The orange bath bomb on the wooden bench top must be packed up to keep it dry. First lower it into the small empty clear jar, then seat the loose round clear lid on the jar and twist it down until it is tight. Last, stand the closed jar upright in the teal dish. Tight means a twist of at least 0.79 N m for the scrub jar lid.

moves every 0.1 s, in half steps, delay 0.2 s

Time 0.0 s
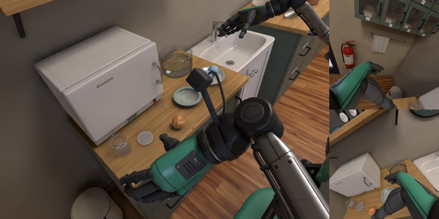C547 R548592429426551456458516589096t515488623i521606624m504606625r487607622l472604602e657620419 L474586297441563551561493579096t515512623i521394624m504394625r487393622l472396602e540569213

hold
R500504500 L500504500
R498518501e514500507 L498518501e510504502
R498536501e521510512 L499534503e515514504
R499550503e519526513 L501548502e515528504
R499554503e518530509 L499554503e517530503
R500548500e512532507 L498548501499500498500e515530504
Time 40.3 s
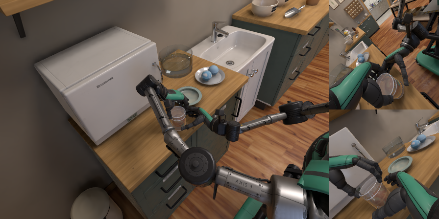C547 R498668391405529506506500600090t515494624i521599625m504599625r488600621l472600605e618675394 L490655392500600498417499445063t516491624i521414626m504412625r487417621l473417609e503622309

R543486511503504496500 L509474523501468502500e493484486
R540486514503506496500 L509474529501464502500
R543488515505506496500 L513478536500462500500
R543488515504506494500 L518486547503462501500
R541488516504506494500 L520494555503462501500
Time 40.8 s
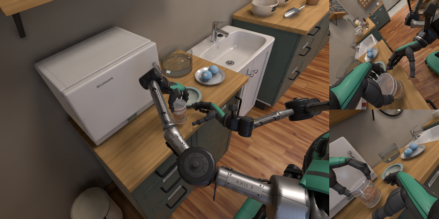C547 R510664394406531510510498600090t515494624i521599625m504599625r488600621l472600605e626675398 L492648397500600498432498426063t517491624i521414626m504412625r487418622l473417609e502619307

R541488516505506496500 L522498560501462502500
R541488516505506496500e524494517 L521500563501462502500
R541488516505506496500 L522500565501462502500
R540488514504506494500 L523500567503462501500
R542488513504506494500 L523498567503462501500t501455488r501507499e526482541
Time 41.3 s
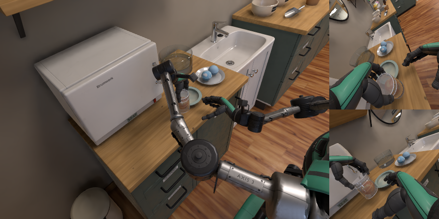C547 R522662399408536516515493599090t515494624i521599625m504599625r488600621l472600605e633675402 L497647412501600498463499407063t517491624i521414626m504412625r487418622l473417609e504617312

R542488513505506496500 L522500565501462502500e532480540
R540488514503506496500 L523500562502464504500
R536490514503504496500 L520500557502466504500
R528492511503504496500 L514498544501474502500
R517494507 L508500527501484502500
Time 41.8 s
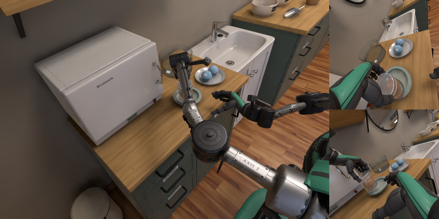C547 R533659403411539522520489597090t515494624i521599625m504599625r488600621l472600605e640673405 L503647429501600499497499400063t516491624i521414626m504412625r488418621l473417609e512613324

R508496503 L503500512501492502500
L500498504
hold
L502498499
hold
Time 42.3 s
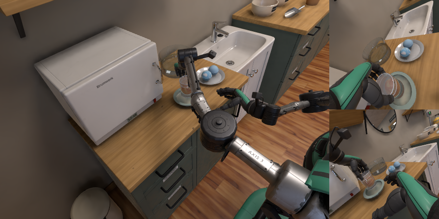C547 R537657405412540524521488597090t515494624i521599625m504599625r488600621l472600605e643673406 L505647436500600500511500401063t516491624i521414626m504412625r488418621l473417609e518612330

hold
hold
L499506498
L500516500
L500530500
L502536499
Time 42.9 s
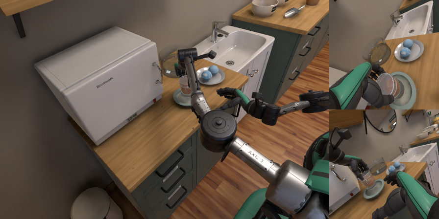C547 R537657405412540525521488597090t515494624i521599625m504599625r488600621l472600605e643673406 L505648436500600500511500401063t516491624i521414626m504412625r488418621l473417609e518612330

L501532497
L501524497t500454488r501507499
L500516500
L501508502
hold
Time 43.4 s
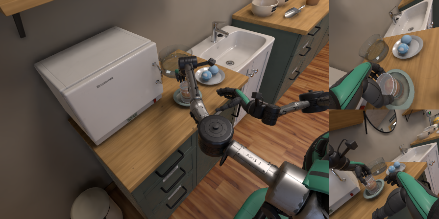C547 R537657405412540524521488597090t515494624i521599625m504599625r488600621l472600605e643673406 L505656436500600500511500401063t516491624i521414626m504412625r488418621l473417609e516617329

hold
Lt501465493i499518499m500512499r501505500
Lt500488499i500506500m500504500r500502500
Lt500501500i500499500m500499500r500499500
Lt500501500i500499500r500499500l500498500
L501502497t500501500i500498500m500498500r500498500l500497500
Lt500501500i500498500m500498500r500498500l500497500
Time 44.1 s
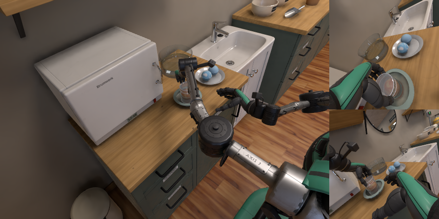C547 R537657405412540524521488597090t515494624i521599625m504599625r488600621l472600605e643673406 L505657436500600500511500401066t515493624i522413626m504411625r488416622l473417609e516617329

Lt500505500i500495500m501494500r500494500l500494499
L500500500t500511500i500489500m501489500r500490500l500490497
Li499489500m500490500r500489500l500490497
Lt500505500i499495500m500496500
L500496500i500502500m500501500
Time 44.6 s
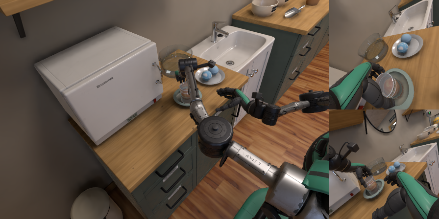C547 R537657405412540524521488597090t515494624i521599625m504599625r488600621l472600605e643673406 L505658436500600500511500401086t515502624i522402626m504401625r488407622l473406607e516617329

L500490500t500499500i500504500m500503500
L502480499m500503500
L501468497502500499500
L502456490504498500500e487474486
L504450476509498505500
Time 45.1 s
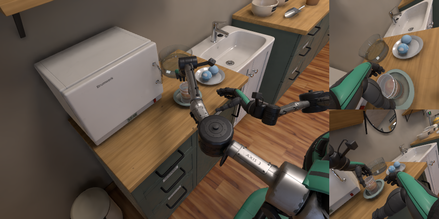C547 R537657405412540524521488597090t515494624i521599625m504599625r488600621l472600605e643673406 L505655436500600500511500401087t515504624i521403626m504402625r488402622l472402606e516617329

L508448461517500507500
L510450446522500509500
L512450437525500510500
L514454436527502509500
L514458442524502508500
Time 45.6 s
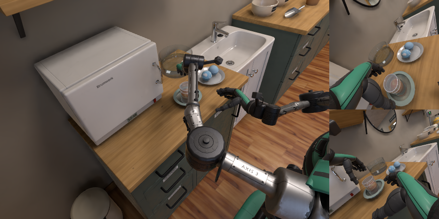C547 R537657405412540524521488597090t515494624i521599625m504599625r488600621l472600605e643673406 L506643429494599512511513401086t515504624i521403626m504402625r488402622l472402606e507611316

L512468456518500505500
L508478474511500504500
L503490488505500502500
hold
hold
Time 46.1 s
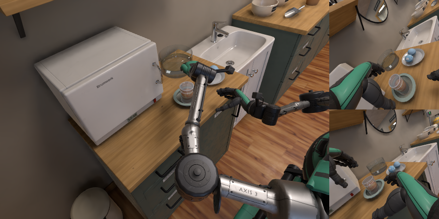C547 R537657405412540524521488597090t515494624i521599625m504599625r488600621l472600605e643673406 L509633416487594532509533406086t515504624i521403626m504402625r488402622l472402606e499611297

hold
hold
hold
hold
hold
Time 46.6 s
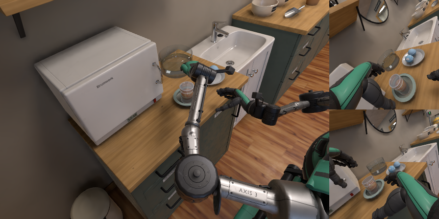C547 R537657405412540524521488597090t515494624i521599625m504599625r488600621l472600605e643673406 L509633416487594532509533406086t515504624i521403626m504402625r488402622l472402606e499611296

hold
hold
hold
hold
hold
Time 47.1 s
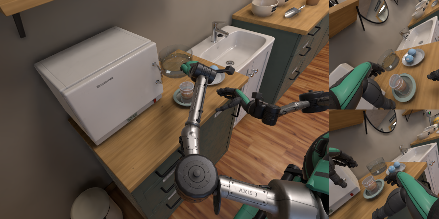C547 R537657405412540524521488597090t515494624i521599625m504599625r488600621l472600605e643673406 L509633416487594532509533406086t515504624i521403626m504402625r488402622l472402606e499611296

done
